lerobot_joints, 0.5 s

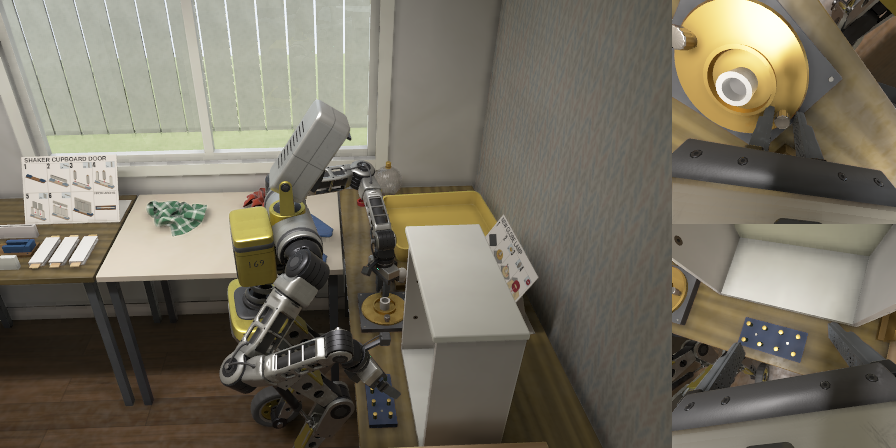R joints -50 23 81 138 -91 92 -31, 187 -437 162, 56 15 -82, 26 -97 0, 110. L joints 86 16 -108 108 -99 74 -68, 340 10 42, 0 1 -100, -30 95 1, 26. Torso joints 349. Base. Camera -136 -1310 1231, 20 81 -55, 97 -24 -1
{"right_j1.pos": -49.6, "right_j2.pos": 22.8, "right_j3.pos": 80.7, "right_j4.pos": 137.8, "right_j5.pos": -90.9, "right_j6.pos": 92.4, "right_j7.pos": -31.1, "right_grip.pos": 100, "left_j1.pos": 86.4, "left_j2.pos": 15.5, "left_j3.pos": -108.1, "left_j4.pos": 107.8, "left_j5.pos": -99.4, "left_j6.pos": 73.5, "left_j7.pos": -68.1, "left_grip.pos": 24, "t1.pos": 348.7, "forward.pos": 0.0, "left.pos": 0.0, "turn_left.pos": 0.0}

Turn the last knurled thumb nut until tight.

{"right_j1.pos": -49.7, "right_j2.pos": 22.9, "right_j3.pos": 80.7, "right_j4.pos": 137.8, "right_j5.pos": -90.9, "right_j6.pos": 92.4, "right_j7.pos": -31.0, "right_grip.pos": 100, "left_j1.pos": 83.4, "left_j2.pos": 16.2, "left_j3.pos": -104.8, "left_j4.pos": 107.4, "left_j5.pos": -101.2, "left_j6.pos": 76.5, "left_j7.pos": -5.4, "left_grip.pos": 24, "t1.pos": 348.3, "forward.pos": 0.1, "left.pos": -0.1, "turn_left.pos": 0.0}
